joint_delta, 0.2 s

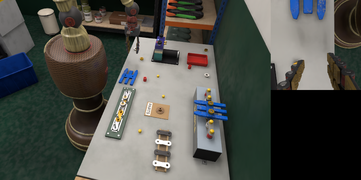R joints -18 -7 43 118 -3 25 -66, 373 108 897, 1 -2 -100, -100 7 -1, 48. Torso joints 222. Base. Camera 562 -970 1623, -11 69 -72, 99 16 0

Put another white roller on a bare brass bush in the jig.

R424525498472520503557500 B500500500
